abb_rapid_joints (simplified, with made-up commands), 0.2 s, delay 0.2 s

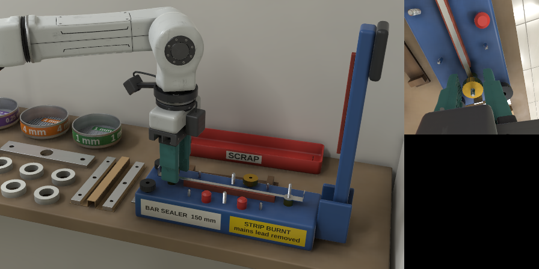R joints -10 82 87 83 -82 -92 35, 771 -297 80, 0 0 -100, -95 31 0, 30. Torso joints 305. Camera -92 -416 618, 88 8 -48, 10 -99 3
MoveAbsJ [-9.7,82.3,87.1,82.8,-82.0,-91.9,35.4], v10, fine, tool0;
g_MoveTo 30.2;
Set_torso [305.5];

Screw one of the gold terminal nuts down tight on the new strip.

MoveAbsJ [-9.7,81.0,85.2,81.8,-80.4,-93.4,-16.8], v40, fine, tool0;
Set_torso [304.6];
